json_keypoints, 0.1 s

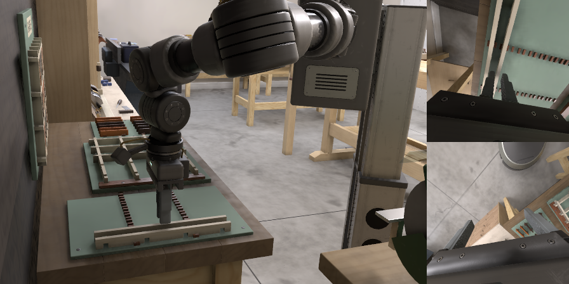R 400 -382 264, 0 0 -100, 0 100 0, 110. L 344 483 40, 0 0 -100, 51 -86 0, 15. Camera 101 1230 437, 19 -93 -30, -98 -21 4
{"right": {"points": [399.6, -381.8, 384.3, 399.6, -446.8, 264.3, 399.7, -316.8, 264.3]}, "left": {"points": [344.0, 483.0, 159.8, 353.1, 468.0, 39.8, 335.2, 498.1, 39.7]}}

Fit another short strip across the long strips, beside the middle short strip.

{"right": {"points": [400.0, -382.0, 384.1, 399.8, -446.9, 264.0, 400.1, -316.9, 264.1]}, "left": {"points": [345.0, 483.0, 142.6, 354.2, 468.0, 22.6, 336.3, 498.1, 22.6]}}
